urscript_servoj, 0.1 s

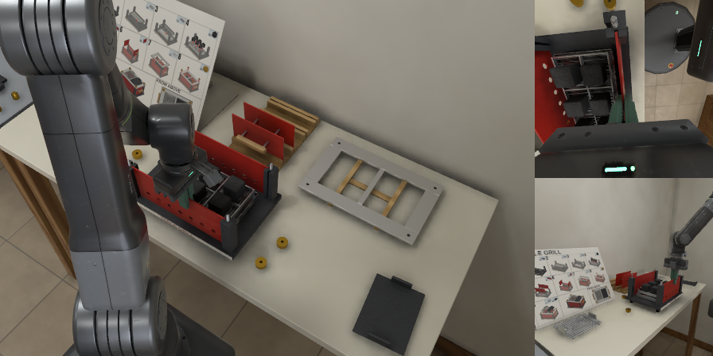R joints -36 25 119 0 35 -55, 350 131 118, 0 1 -100, -100 -1 0, 3. Torso joints 533. Base. Camera -95 -343 984, 53 33 -78, 55 -84 2
servoj([-0.6256, 0.4420, 2.0737, 0.0086, 0.6162, -0.9603])
rq_move(248)
set_torso([0.533])
set_base([0.000, 0.000, 0.0000])

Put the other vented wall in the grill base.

servoj([-0.6266, 0.4417, 2.0739, 0.0067, 0.6174, -0.9586])
rq_move(186)
set_base([0.000, 0.000, -0.0001])
